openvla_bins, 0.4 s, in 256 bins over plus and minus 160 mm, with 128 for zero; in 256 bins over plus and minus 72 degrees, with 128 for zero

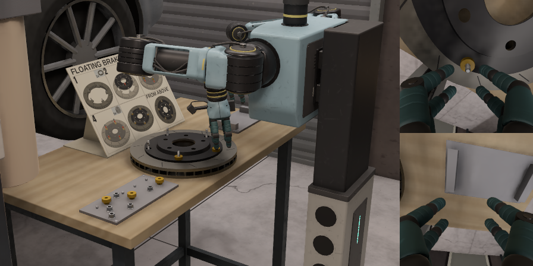R 144 -127 2020, 9 95 31, 40 -32 86, 59, tips 19 -37 131, 19 38 131, -19 37 131, -19 -37 131. L 65 24 1750, 10 93 35, -8 -34 94, 35, tips 19 25 131, 19 -25 131, -19 -23 130, -19 23 130. Base. Camera 1546, 0 -94 -35

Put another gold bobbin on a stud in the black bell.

128 128 128 128 128 128 133 128 128 128 128 128 128 128 128 128 128 128 128 87 123 85 128 96 116 80 128 128 128 128 128 128 128 127 129 128 129 128 128 128 128
